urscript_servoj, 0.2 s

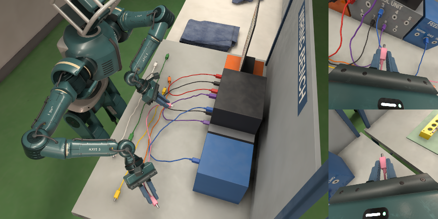R joints 113 86 -123 111 37 -61 -101, 500 -524 161, 63 -45 -63, -59 -81 -1, 17. L joints 118 -12 -118 114 62 -83 -38, 410 -59 152, 78 8 -62, 15 -99 7, 17. Torso joints 421. Base. Camera 643 -926 1166, -17 62 -76, 95 30 3
servoj([1.9784, 1.4926, -2.1446, 1.9385, 0.6527, -1.0703, -1.7578]) # right
rq_move(216) # right
servoj([2.0615, -0.2047, -2.0587, 1.9872, 1.0887, -1.4549, -0.6609]) # left
rq_move(216) # left
set_torso([0.421])
set_base([0.000, 0.000, 0.0000])

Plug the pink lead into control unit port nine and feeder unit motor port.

servoj([1.9505, 1.4304, -2.1269, 2.0001, 0.6552, -1.0311, -1.7680]) # right
rq_move(254) # right
servoj([1.9770, -0.1753, -2.1270, 1.8521, 0.9287, -1.2984, -0.7597]) # left
rq_move(255) # left
set_torso([0.420])
